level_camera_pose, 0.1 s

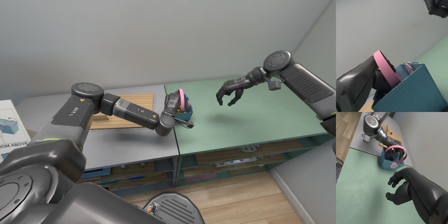R 271 368 403, 0 100 0, -94 0 35, 22, tips 15 28 125, 24 65 125, 6 65 125, -10 40 66, -21 39 60. L 48 422 482, 19 65 73, -17 76 -63, 23, tips 15 -28 124, 24 -66 125, 6 -66 125, -10 -40 66, -21 -39 60. Base. Head 22 44. Camera 509, -1 73 69, 100 2 0
R568592351500600500406500535022t500500500i500500500m500500500r500500500l500500500 L512605370519565573483576437023t500500500i500500500m500500500r500500500l500500500 B500500500 E500500

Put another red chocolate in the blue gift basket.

Rl499500499 L510600369521557580503581441023t500499500
